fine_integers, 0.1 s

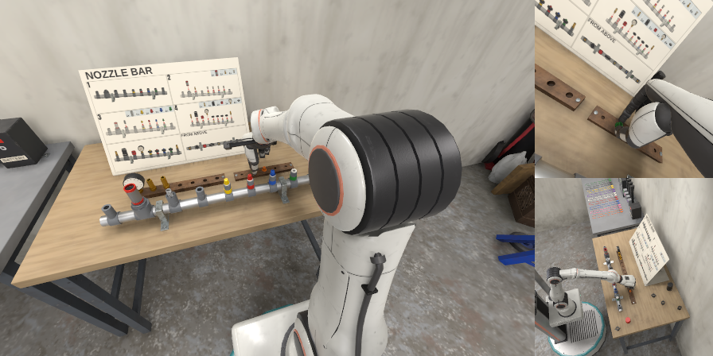R 649 10 36, 0 -1 -100, 100 0 0, 0, tips 21 50 176, 23 80 178, 9 61 103, -14 58 91, -30 56 83. Base. Camera 20 134 597, 69 -20 -70, -28 -96 0
64861,986,3563,22187,22165,-40,0,2125,5010,17613,2280,7983,17767,919,6128,10262,-1415,5755,9123,-3034,5568,8261,0,0,0

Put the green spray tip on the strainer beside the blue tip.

64674,789,4872,22286,22071,-56,0,2228,5607,17469,2374,7510,17582,919,6128,9762,-1415,5755,8723,-2934,5668,7861,7,-7,0
